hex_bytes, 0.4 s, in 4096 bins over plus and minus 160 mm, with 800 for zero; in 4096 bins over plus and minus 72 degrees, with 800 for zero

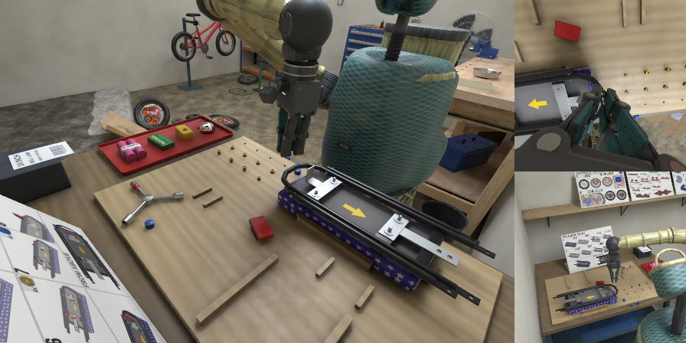R 85 276 509, 1 100 1, -33 0 94, 9. Camera 415, 3 56 83, 100 -5 0

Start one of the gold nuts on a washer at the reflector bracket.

6655288427F1808500F0F
